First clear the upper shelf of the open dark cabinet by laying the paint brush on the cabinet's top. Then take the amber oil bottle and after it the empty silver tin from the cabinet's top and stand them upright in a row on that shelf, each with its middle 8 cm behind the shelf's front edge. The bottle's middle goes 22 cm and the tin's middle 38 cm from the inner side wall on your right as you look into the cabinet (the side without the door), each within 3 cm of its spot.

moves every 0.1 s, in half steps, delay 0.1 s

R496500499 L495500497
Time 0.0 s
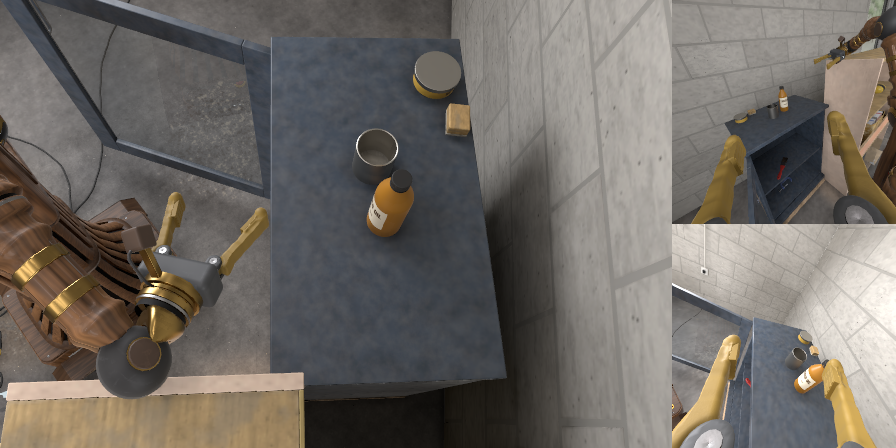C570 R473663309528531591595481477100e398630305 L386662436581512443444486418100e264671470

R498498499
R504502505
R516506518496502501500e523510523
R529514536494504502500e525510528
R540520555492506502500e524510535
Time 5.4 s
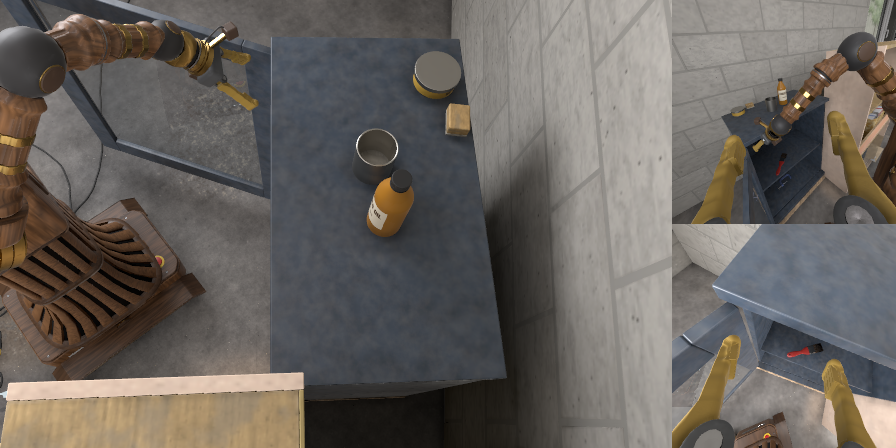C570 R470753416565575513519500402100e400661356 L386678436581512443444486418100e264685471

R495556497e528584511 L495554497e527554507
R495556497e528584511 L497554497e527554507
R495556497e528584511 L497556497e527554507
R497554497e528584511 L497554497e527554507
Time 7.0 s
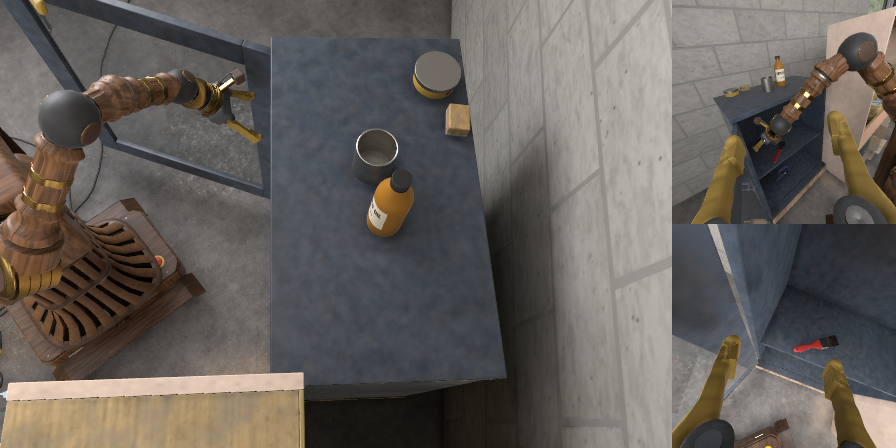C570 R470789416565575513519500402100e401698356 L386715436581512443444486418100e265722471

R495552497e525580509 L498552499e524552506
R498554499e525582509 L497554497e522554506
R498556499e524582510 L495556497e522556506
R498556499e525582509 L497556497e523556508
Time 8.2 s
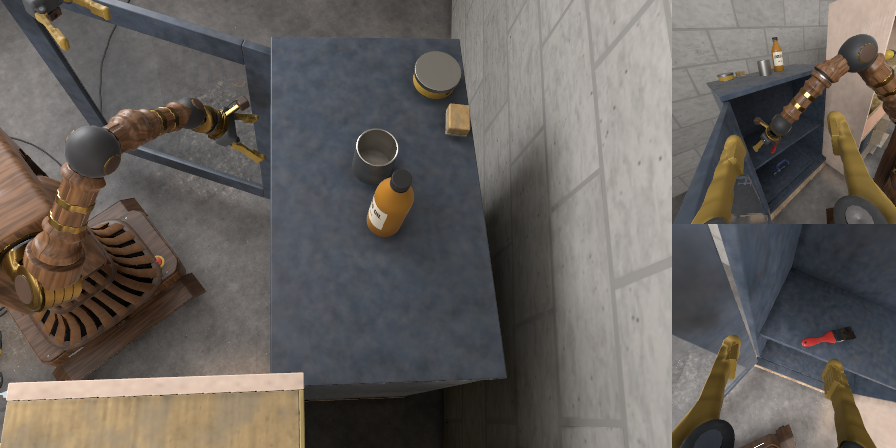C570 R470815416565575513519501402100e401724356 L386740436581512443444486418100e265748471

L498508499
hold
R498500499
hold
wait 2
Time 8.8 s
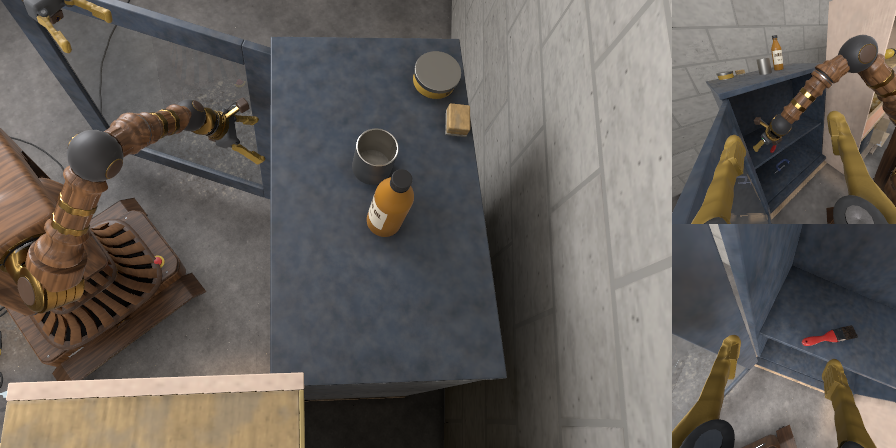C570 R470817416565575513519501402100e401727355 L386742436581512443444486418100e265751471

R512518490500508500500
R528538482500516500500
R550564471500526500500
R565578463500534500500
R576590454500538500500
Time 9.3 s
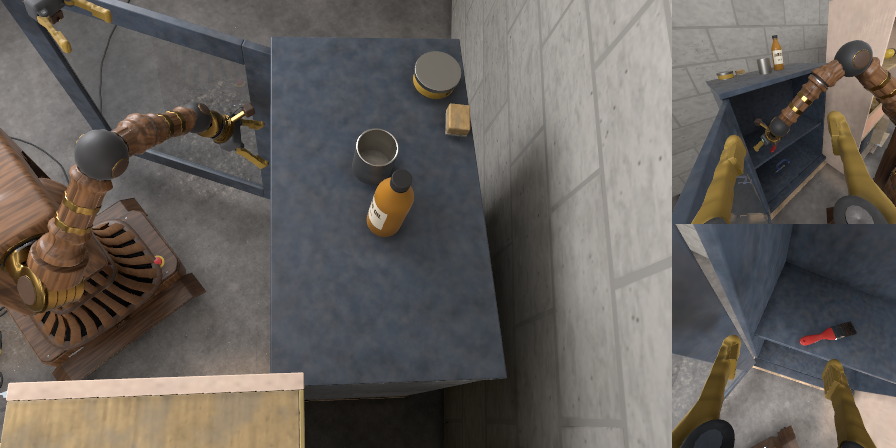C570 R474822414566575508512500401100e403731358 L386742436581512443444486418100e265751471

R582596446499540502483
R584596437501542504500
R583594427502544506500
R581588419502546508500
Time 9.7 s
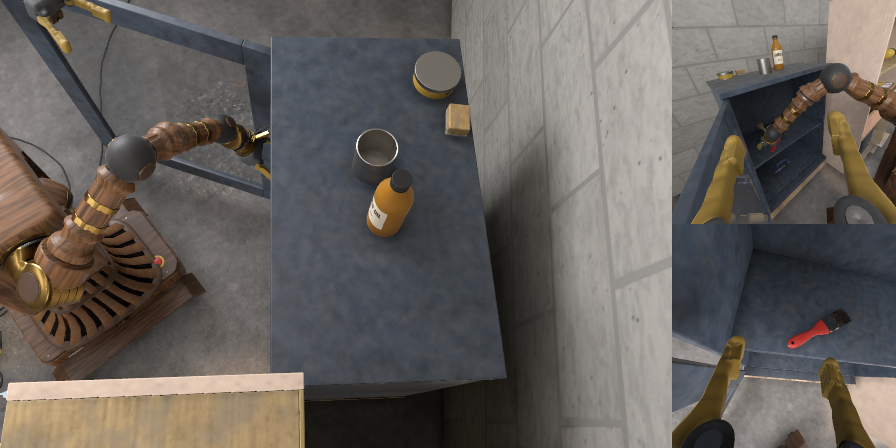C570 R487837406565576493489500401084e413745362 L386742436581512443444486418100e265751471

R578586416502546508500
R571582418502540508500
R563576426502534506500
R554568439501524504500
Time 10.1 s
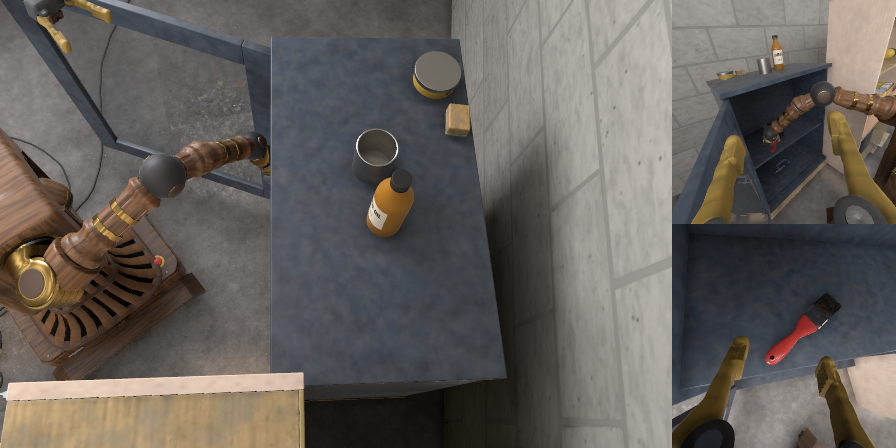C570 R501851394557579478464500407083e425761360 L386742436581512443444486418100e265751471

R543558453502516501500
R532544466502510499500
R521532478
R511518487
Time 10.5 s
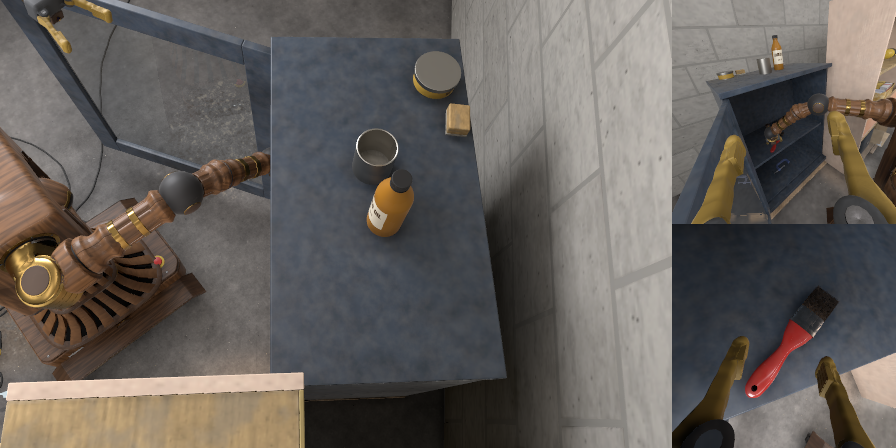C570 R510862386552581472453499411083e431774358 L386742436581512443444486418100e265751471

hold
hold
hold
hold
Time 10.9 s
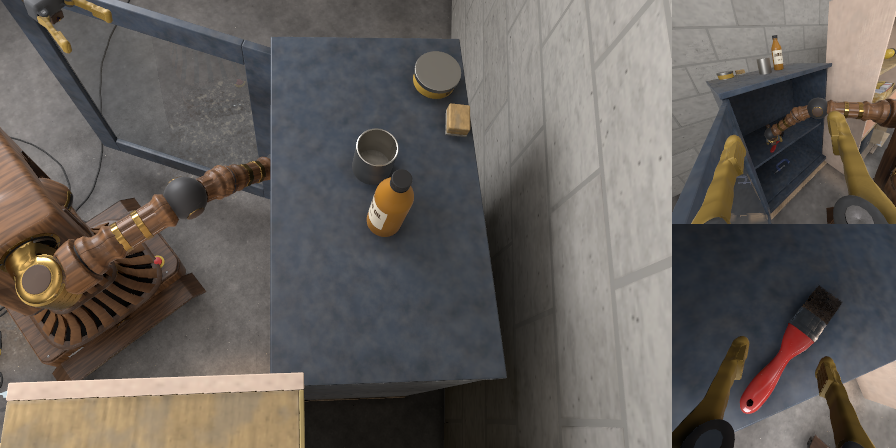C570 R512865384552580472453500412083e432778357 L386742436581512443444486418100e265751471

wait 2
R493500496
R493504496
R493510496
R493510496
R493512496
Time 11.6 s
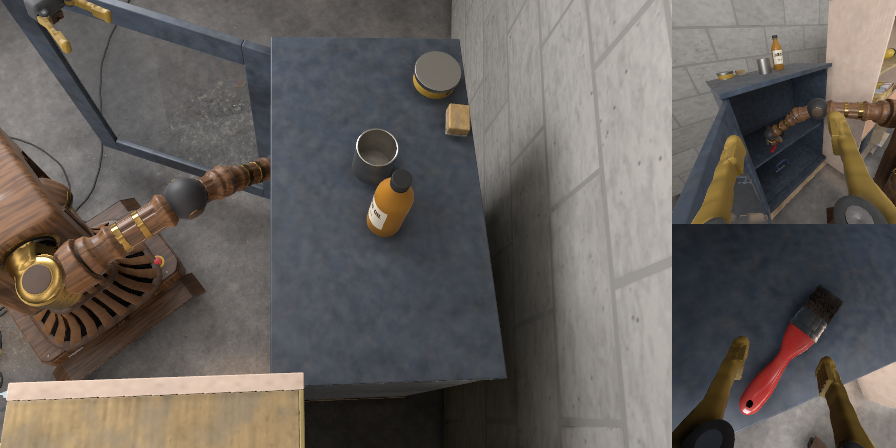C570 R512866384552580472453500412083e432779357 L386742436581512443444486418100e265751471

R493510496500500500500
R495510495
R495508495
R492510494
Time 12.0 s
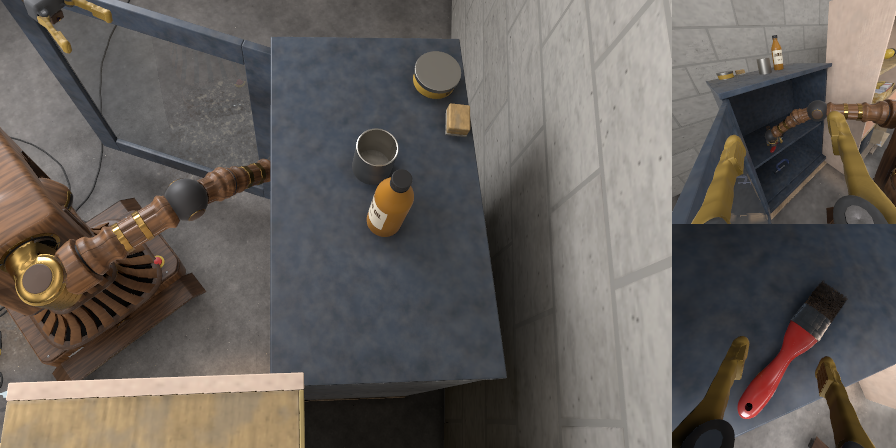C570 R512868384552580472452500412083e432781357 L386742436581512443444486418100e265751471

R492510494
R493510496
R493510496
R490510494
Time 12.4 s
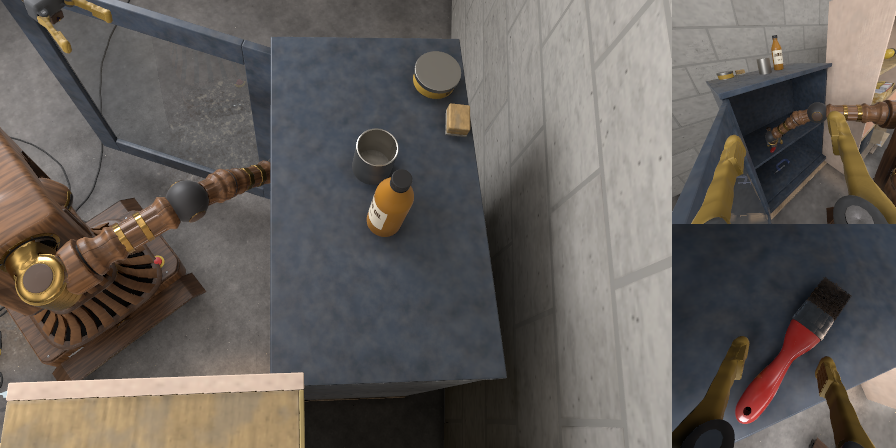C570 R512870384552580471452500412083e432784357 L386742436581512443444486418100e265751471

R490510494
R490508494
R490510494
R492496494
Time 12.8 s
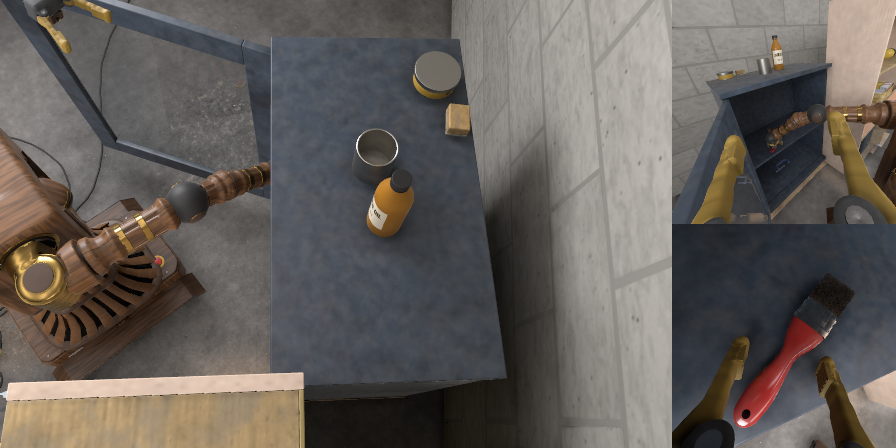C570 R512872384552580472452500412083e432785358 L386742436581512443444486418100e265751471

L499500498
hold
hold
hold
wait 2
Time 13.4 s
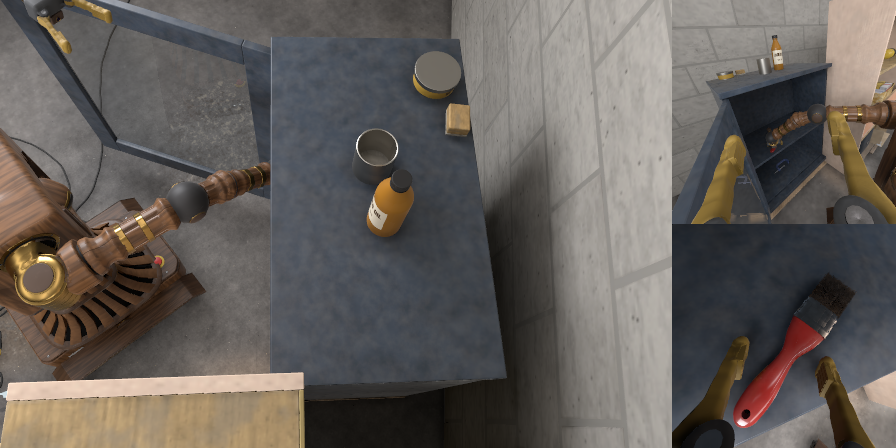C570 R512872384552581472453500412083e432785357 L386742436581512443444486418100e265751471

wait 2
R493496496500500500460
R493496496500500500460
R490496494500500500460
R490498493498500501460
R489498491498500501463
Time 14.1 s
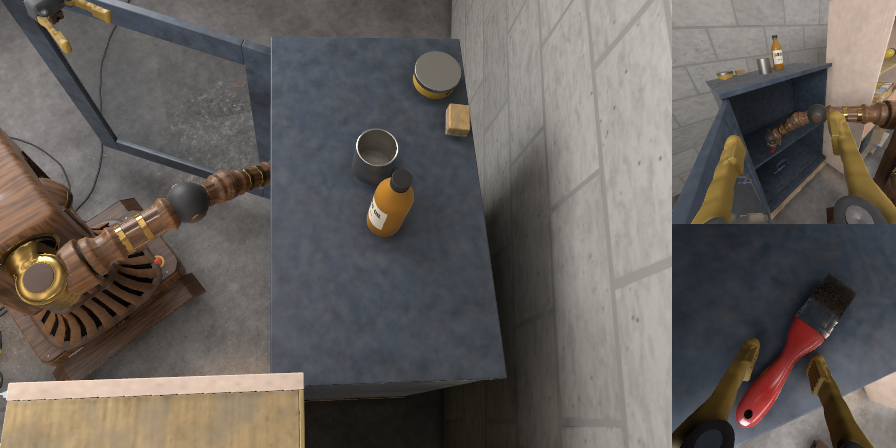C570 R512872385552581472452500412050e432785357 L386742436581512443444486418100e265751471

hold
hold
hold
R490490493
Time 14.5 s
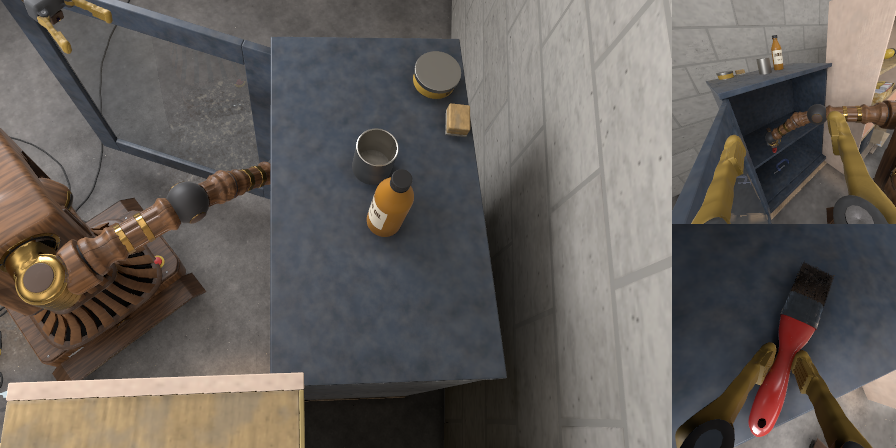C570 R512872384552581471452499412022e432786357 L386742436581512443444486418100e265751471

R487478489
R486460487
R487438489
R486430494
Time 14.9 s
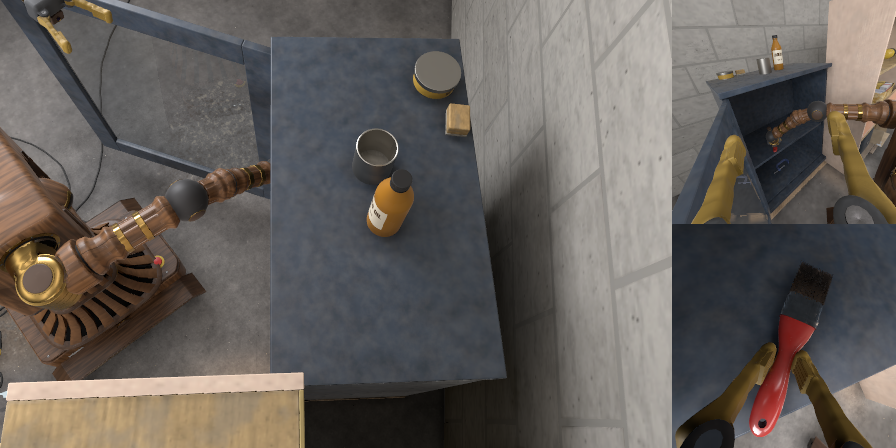C570 R511869383552581471452499412022e432782357 L386742436581512443444486418100e265751471

R482430497499500498500
R468434503499498498500
R445434511499496498500
R419432521
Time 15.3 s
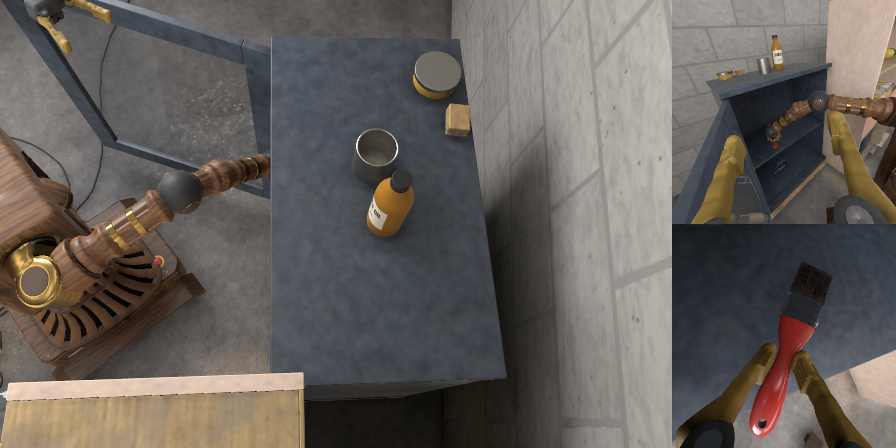C570 R508858383552580472453500412022e431770357 L386742436581512443444486418100e265751471

R397428527500494500500
R383428528500494500500
R376430531500494500500
R371430530500494500500e438436517
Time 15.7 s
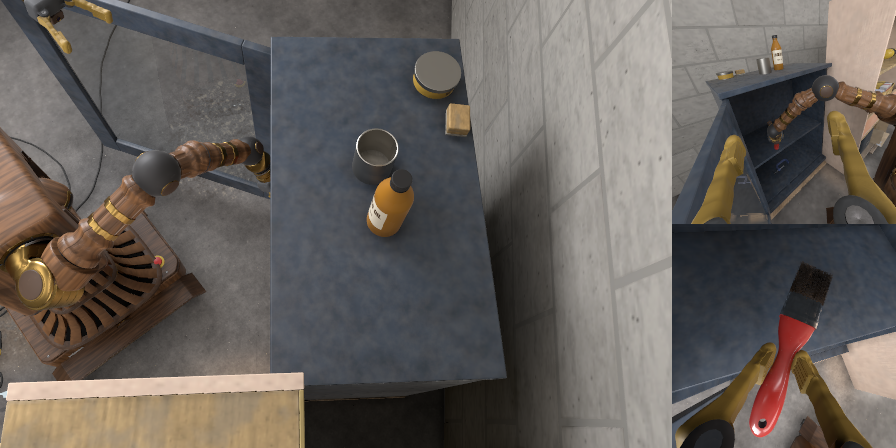C570 R493847388554580474456500410022e422753360 L386742436581512443444486418100e265751471

R372428525498494501500
R374422518498494501500
R380412511498492501500
R387404503500492500500
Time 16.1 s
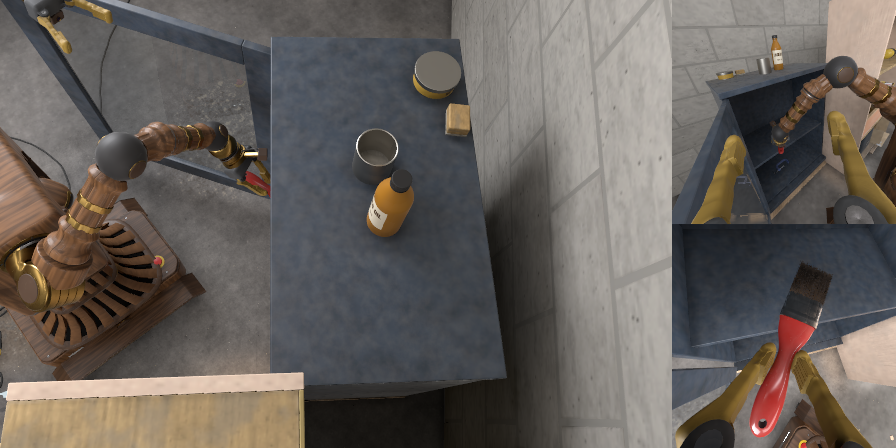C570 R473835392555580476459500409022e409738361 L386742436581512442444486418100e265751471

R393396495500492500500
R401390486501492502500
R407386478499492502500
R418386473499494502500
